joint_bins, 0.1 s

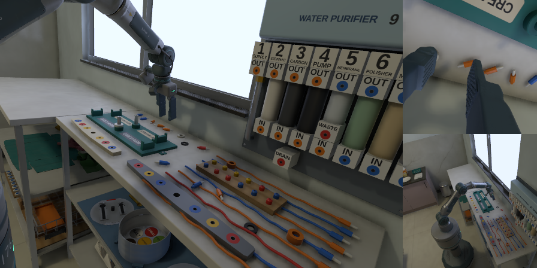R joints -32 45 73 5 46 7, 643 405 934, 19 19 -96, -40 91 10, 44. Torso joints 134. Base. Camera 292 -493 1197, 50 80 -33, 87 -48 15

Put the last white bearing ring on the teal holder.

133 135 121 132 123 118 124 128 128 128 128
